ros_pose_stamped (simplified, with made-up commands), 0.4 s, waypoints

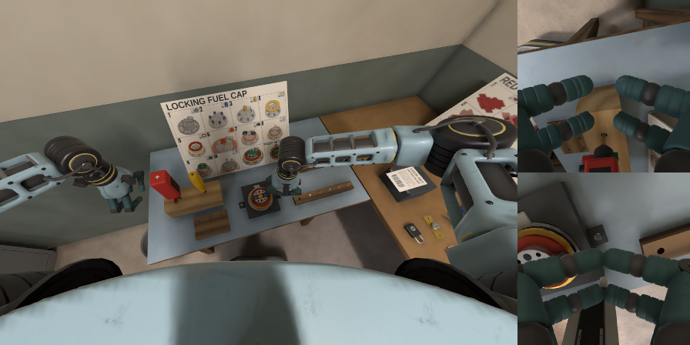R 375 -81 61, 0 -1 -100, -7 -100 0, 0, tips 19 -7 108, 19 7 108, -19 7 109, -19 -8 109. L 332 382 115, 0 0 -100, 100 9 0, 16, tips 19 16 109, 19 -16 109, -19 -16 109, -19 16 109. Base. Head 0 60. Camera 120 1 635, 50 0 -87, 0 -100 0
right_pose: {position: {x: 0.3751, y: -0.0814, z: 0.0611}, orientation: {x: 0.999, y: -0.033, z: 0.001, w: 0.002}}
right_gripper: {position: 0.0000}
right_thumb: {thumb_x: 0.0186, thumb_y: -0.0067, thumb_z: 0.1079}
right_index: {index_x: 0.0186, index_y: 0.0069, index_z: 0.1081}
right_middle: {middle_x: -0.0186, middle_y: 0.0072, middle_z: 0.1086}
right_ring: {ring_x: -0.0186, ring_y: -0.0076, ring_z: 0.1087}
left_pose: {position: {x: 0.3316, y: 0.3818, z: 0.1147}, orientation: {x: 0.676, y: 0.737, z: 0.000, w: 0.000}}
left_gripper: {position: 0.0159}
left_thumb: {thumb_x: 0.0186, thumb_y: 0.0163, thumb_z: 0.1094}
left_index: {index_x: 0.0186, index_y: -0.0158, index_z: 0.1089}
left_middle: {middle_x: -0.0186, middle_y: -0.0160, middle_z: 0.1089}
left_ring: {ring_x: -0.0186, ring_y: 0.0164, ring_z: 0.1091}
base: {forward: 0.0000, left: 0.0000, turn_left: 0.000}
head: {pan: -0.001, tilt: 1.046}

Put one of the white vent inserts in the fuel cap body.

right_pose: {position: {x: 0.3660, y: -0.0091, z: 0.0540}, orientation: {x: 0.999, y: 0.049, z: 0.000, w: 0.001}}
right_thumb: {thumb_x: 0.0186, thumb_y: -0.0058, thumb_z: 0.1073}
right_index: {index_x: 0.0186, index_y: 0.0058, index_z: 0.1075}
right_middle: {middle_x: -0.0186, middle_y: 0.0063, middle_z: 0.1076}
right_ring: {ring_x: -0.0186, ring_y: -0.0064, ring_z: 0.1076}
left_pose: {position: {x: 0.3316, y: 0.3820, z: 0.1145}, orientation: {x: 0.676, y: 0.737, z: 0.000, w: 0.001}}
left_gripper: {position: 0.0156}
left_thumb: {thumb_x: 0.0186, thumb_y: 0.0164, thumb_z: 0.1095}
left_index: {index_x: 0.0186, index_y: -0.0159, index_z: 0.1088}
left_middle: {middle_x: -0.0186, middle_y: -0.0160, middle_z: 0.1088}
left_ring: {ring_x: -0.0186, ring_y: 0.0166, ring_z: 0.1091}
base: {forward: -0.0002, left: 0.0000, turn_left: 0.000}
